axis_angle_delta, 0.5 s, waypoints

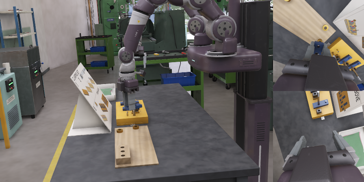R 411 -337 203, 7 48 -87, 100 -3 6, 94. L 459 191 119, 0 -1 -100, 51 -86 1, 30. Base. Camera 445 1486 506, -2 -97 -24, -100 3 -6

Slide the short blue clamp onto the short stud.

right position: 0.0 0.0 0.0
left position: 0.9 -10.0 0.2; rotation: -0.01 -0.01 -1.00 27.8; gripper: 2.2
base: 0.0 0.0 0.0
